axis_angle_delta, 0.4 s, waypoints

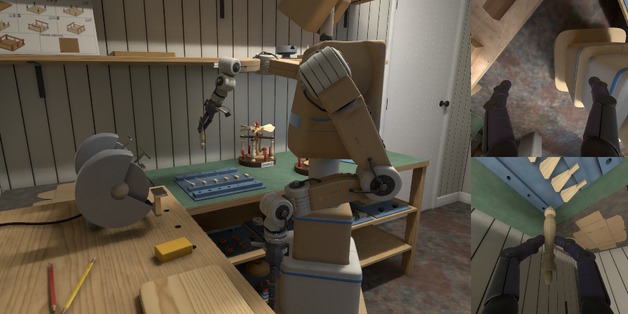R 529 -285 1043, 50 -5 -87, 9 100 0, 12, tips 0 -14 146, 0 14 147. L 131 292 704, 0 0 -100, 0 -100 0, 126, tips 0 75 146, 0 -74 147. Base. Camera 55 1050 1263, 23 -94 -24, -97 -23 -1

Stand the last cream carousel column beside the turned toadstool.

right position: -0.1 -0.1 0.0; rotation: 0.91 -0.42 0.01 0.2; gripper: 0.0; thumb: 0.0 1.3 -0.5; index: 0.0 -1.8 -0.8
left position: -0.1 -0.1 0.0; rotation: 0.96 -0.24 0.16 0.1
base: -3.8 -3.7 -2.0
